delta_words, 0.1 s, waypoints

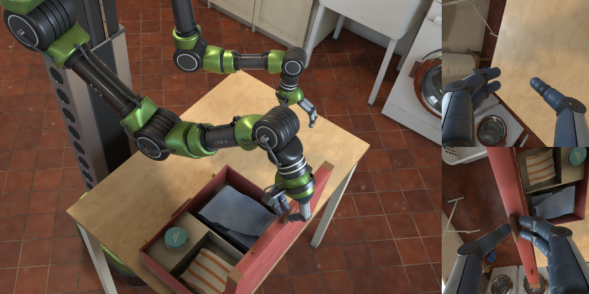R 195 924 540, 3 100 -4, -67 5 74, 12, tips 0 -15 145, 12 14 147, -12 14 147. L 340 1206 1059, 50 76 -41, -73 63 27, 45, tips 0 32 146, 12 -30 147, -12 -30 147. Base. Camera 1323, 4 79 62, 100 -5 0

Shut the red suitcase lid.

R left 63 down 5 away 51 tipnear 4 ccw 1 tipright 4 open 1t500500500i500500500m500500500 L right 0 tipaway 0 open 1t500499500i500500500m500501500 B500500500
